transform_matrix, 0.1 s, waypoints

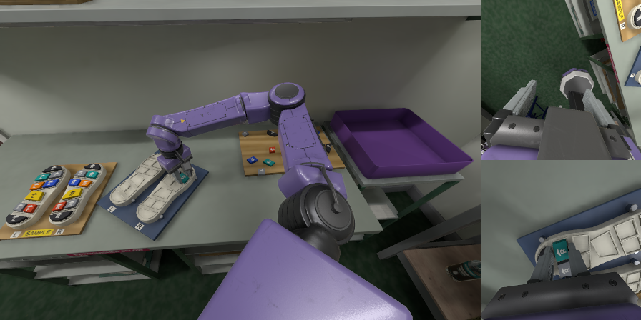R 491 -252 898, 0 0 -100, 4 100 0, 30. L 485 332 1131, 0 0 -100, 0 -100 0, 94. Base. Head -54 48. Camera 96 -64 1416, 39 -54 -75, -81 -59 0
right matrix: -0.999 0.044 -0.001 0.491 0.044 0.999 0.004 -0.252 0.001 0.004 -1.000 0.898; gripper: 0.030
left matrix: 1.000 0.000 0.000 0.485 0.000 -1.000 0.000 0.332 0.000 0.000 -1.000 1.131; gripper: 0.094
base: 0.000 0.000 0.000
head: -0.944 0.842

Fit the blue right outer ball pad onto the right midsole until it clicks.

right matrix: -0.999 0.044 0.001 0.489 0.044 0.999 0.003 -0.255 -0.001 0.003 -1.000 0.921
left matrix: 1.000 0.001 0.001 0.484 0.001 -1.000 0.000 0.332 0.001 0.000 -1.000 1.131
base: 0.000 0.000 -0.001
head: -0.935 0.838
